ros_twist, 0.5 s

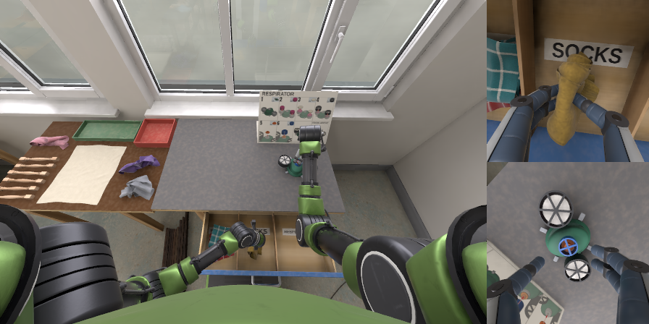R 604 -292 876, -1 0 -100, -85 53 1, 70, tips 0 -44 145, 12 43 147, -12 43 147. L 228 -45 654, 1 7 -100, -1 -100 -7, 12, tips 0 13 145, 12 -15 148, -12 -17 146. Base. Head 0 57. Camera 102 0 1601, 54 0 -84, 0 -100 0

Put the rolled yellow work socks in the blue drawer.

right_twist: {linear: {x: 0.000, y: 0.000, z: 0.000}, angular: {x: 0.00, y: 0.00, z: 0.00}}
right_gripper: {position: 0.069}
right_thumb: {thumb_x: 0.000, thumb_y: 0.000, thumb_z: 0.000}
right_index: {index_x: 0.000, index_y: 0.000, index_z: 0.000}
right_middle: {middle_x: 0.000, middle_y: 0.000, middle_z: 0.000}
left_twist: {linear: {x: 0.001, y: -0.017, z: -0.007}, angular: {x: 0.34, y: -0.01, z: 0.00}}
left_gripper: {position: 0.000}
left_thumb: {thumb_x: 0.000, thumb_y: 0.000, thumb_z: 0.000}
left_index: {index_x: 0.000, index_y: 0.000, index_z: 0.000}
left_middle: {middle_x: 0.000, middle_y: 0.000, middle_z: 0.000}
cmd_vel: {linear: {x: 0.000, y: 0.000}, angular: {z: 0.000}}
head: {pan: 0.00, tilt: 0.00}
